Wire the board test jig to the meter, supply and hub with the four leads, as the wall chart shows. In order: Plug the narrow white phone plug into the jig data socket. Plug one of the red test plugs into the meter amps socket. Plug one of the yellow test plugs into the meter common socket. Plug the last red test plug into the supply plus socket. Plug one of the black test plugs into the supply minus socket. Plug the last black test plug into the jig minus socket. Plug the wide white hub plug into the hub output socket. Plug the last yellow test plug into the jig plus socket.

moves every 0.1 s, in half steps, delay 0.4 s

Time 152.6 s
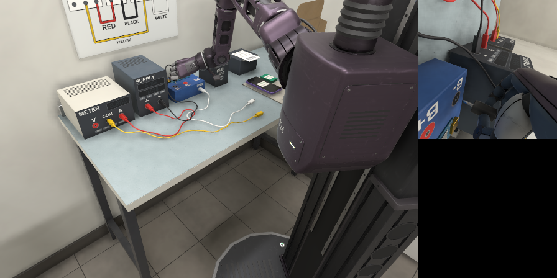C539 R462614483430549552440498420003t515527590i515549592m506538553r491536547l482535542e514529458

R500512497499500502500
R500512497
hold
hold
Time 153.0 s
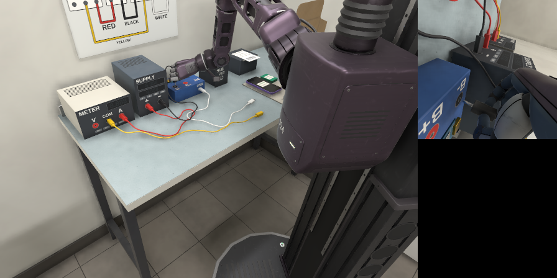C539 R462616484429548552440497420003t515527590i515549592m506538553r491536547l482535542e514531459

R501502498t501506497i501494497
Rt501507496i501493496
Rt501508496i501492496
R501506498t503514493i503486492m500500501r500500501l501500501
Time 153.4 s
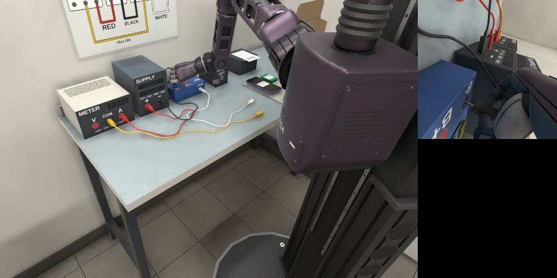C539 R462618484429547552440496420003t514527590i515549592m506538553r491536547l482535542e515533461

R504512498t504522486i505480484
R506518499t505526482i506477480
R506522499i506476480
R506524499500500497500i506476479m500500499r500500499
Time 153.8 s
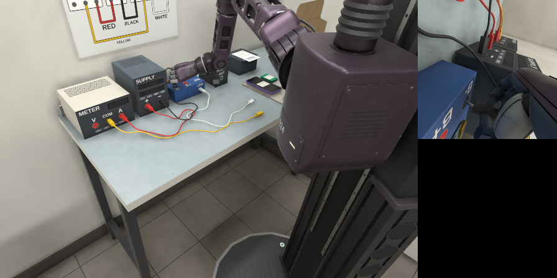C539 R462618484429547552440496420003t514528590i515549592m506538553r491536547l482535542e515533461

R507528500
R506528502l500500499
hold
hold
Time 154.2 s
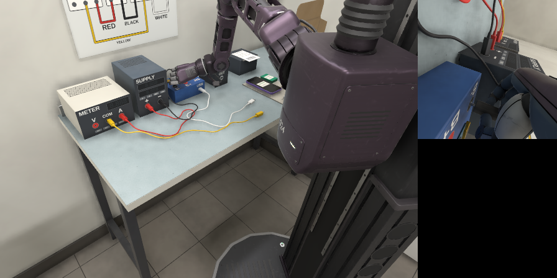C539 R462619484428547552440496420002t513529589i515548592m506538553r491536548l482535543e516535461

Rt508525482i506474478
hold
R503510500t508524484i506475480r500501500
R501502498t507520488i505478484
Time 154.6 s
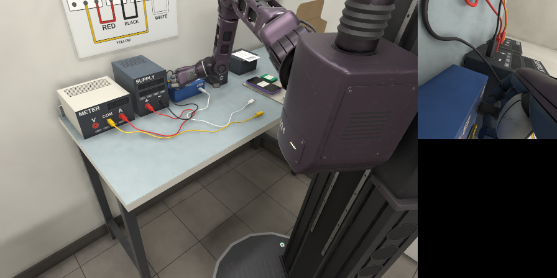C539 R462622484428547551440496420001t510530589i515549592m506538552r492536547l482535543e516537462

R498494499t507518490i505480487
R498492499t505512494i503486491m500500502r500499501l500500501
Rt504501500i501499497m500499505r500499502l500499503
R500494500t502493501i499508499m500499509r500498507l501498506
Rt502491502i499509500r500499505l500499504
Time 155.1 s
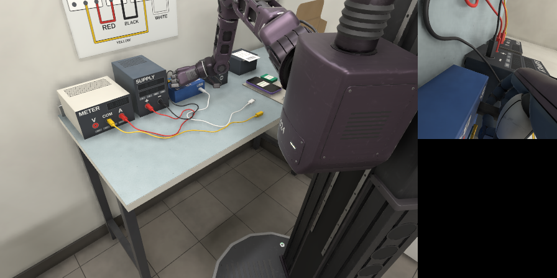C539 R462622484429548551440496420001t511530589i515549592m506538552r492536547l482535542e516537462

R498498499t501491501i498509500m499500507
Rt500496500i499504500m499500505r500500502l500500501
Rt500500499i500501500l500500501
R511490488500498497500i500499500m500501505r500500502l500500501
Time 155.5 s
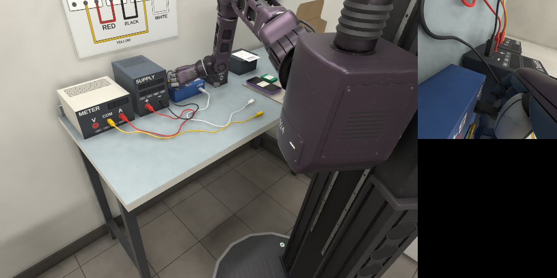C539 R462621484429548552440496420004t514528590i515551591m506537556r492535550l482534545e516535462

R541472469502496494500m500501505l500500501
R573454450506490485500i500499500m500501502
R599440439512480471500m500500499r500499501e491408453
R612436439514470458500l501500501e490400440
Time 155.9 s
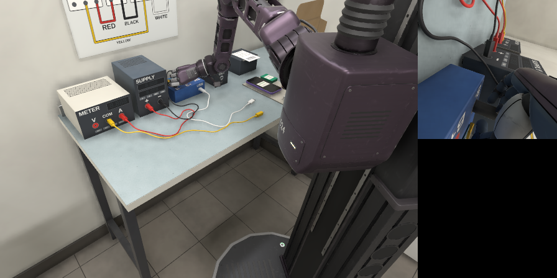C539 R463620484429548552440496420014t514520591i514559591m505536561r492534554l482533548e516535462

R618438441517466451500m500500498e477406425
R618444444517464445500e458424413
R613452447516462442500e449444411
R604462456515462441500
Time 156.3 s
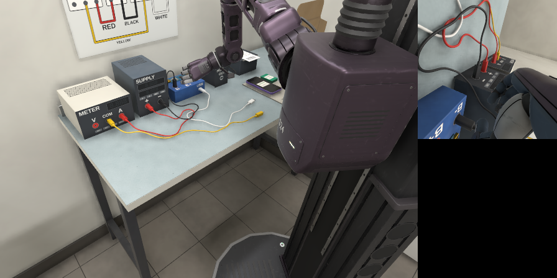C539 R475613476431553549446505416014t514521590i514558592m505537564r492534555l482533549e513523455

R598474464513460440500
R589488472512462438500
R578500484510462440500
R569514492509462439500
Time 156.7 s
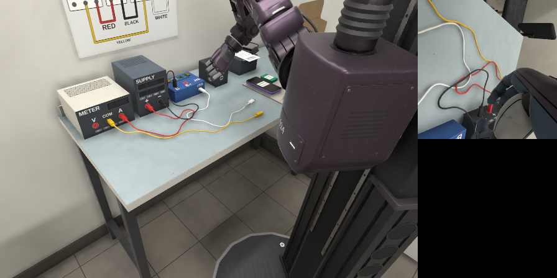C539 R501602464444573540477532408013t514521590i514558591m505537563r492533556l482533550e507507440

R559528502509462439500
R549542512509462439500
R543554520506462439500
R535564527506464439500
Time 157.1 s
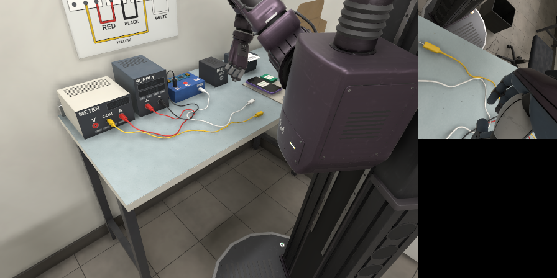C539 R518600459466588535516542410013t514521590i514558591m505537563r492533556l482533550e495507427

R527572533503464440500
R524578538503464440500e447660477
R520584543502464441500e460676470
R517570533501472453500
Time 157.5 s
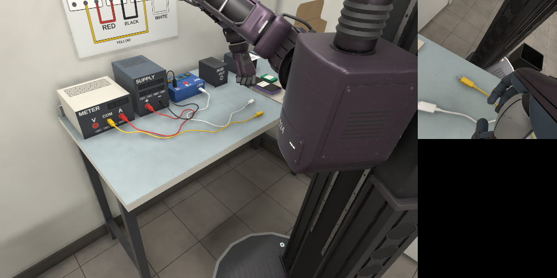C539 R527608461492594534549533420013t514521590i514558591m505537563r492533556l482533550e482521422

R511538516499486474500
R506510502500496493500
hold
R500498497
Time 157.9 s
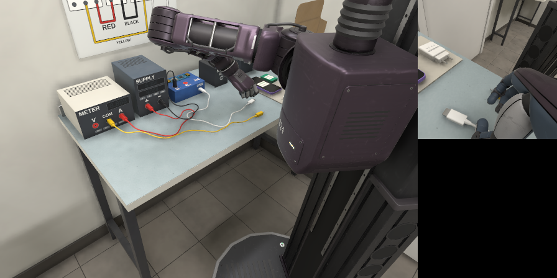C539 R534625470524589538579505438013t514521590i514558591m505537563r492533556l482533550e471551418

R502502501
R513524510502504501500
R525544517502510501500
R524552518
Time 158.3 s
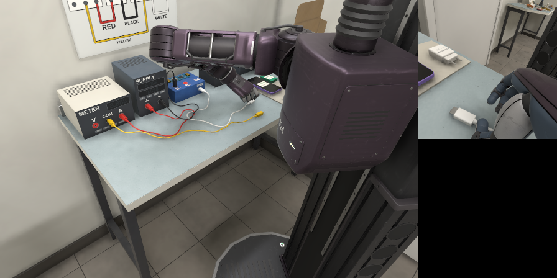C539 R535628471529587539581499441013t514521590i514558591m505537563r492533556l482533550e470561416

R516544512t500505500i500495500
R506524505499502502500
R503508500i500495500
Ri501495500
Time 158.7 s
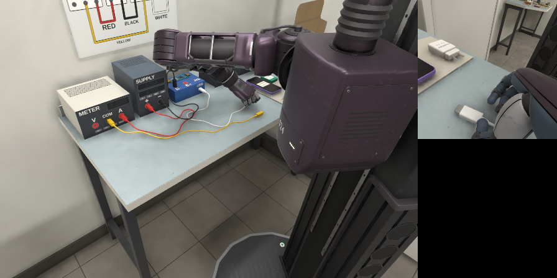C539 R537634474530587538578500438013t514521590i514558591m505537563r492533556l482533550e472565419

hold
Rt500502500i501495500
Rt499500500i500499500
Rt499503499i500496498m500500498r500500498l500500499
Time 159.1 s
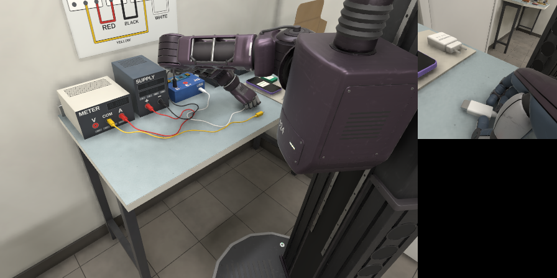C539 R539638475530588537577500437008t515525590i515554591m505537562r492533556l482533550e474568423

Rt500506497i501494496m500500497l500500498
Ri501493497r500500497
R501500498t500508498i501493498m500500497l500500498
R501486498t500507498r500500498l500500498
R501468498t500508498m500500497r500500498
